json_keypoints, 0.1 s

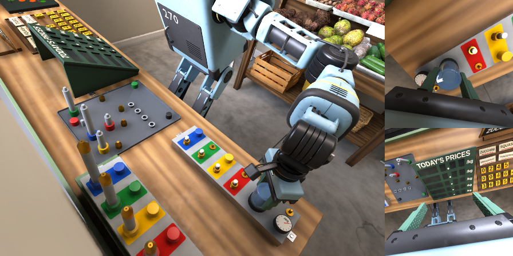R 438 -193 374, 0 0 -100, 0 -100 0, 110. L 393 666 82, 0 0 -100, -68 -73 0, 49. Base. Camera 739 676 575, -53 -43 -73, -72 68 12
{"right": {"points": [438.1, -192.9, 493.9, 438.5, -127.7, 374.0, 438.4, -257.7, 373.7]}, "left": {"points": [393.0, 666.6, 202.2, 369.7, 640.9, 82.2, 416.9, 691.4, 82.2]}, "base": [0.0, 0.0, 0.000]}

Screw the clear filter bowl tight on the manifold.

{"right": {"points": [437.9, -193.3, 493.9, 438.3, -127.9, 374.1, 438.3, -257.9, 373.8]}, "left": {"points": [392.8, 665.6, 202.5, 362.1, 654.9, 82.3, 424.7, 677.0, 82.7]}}
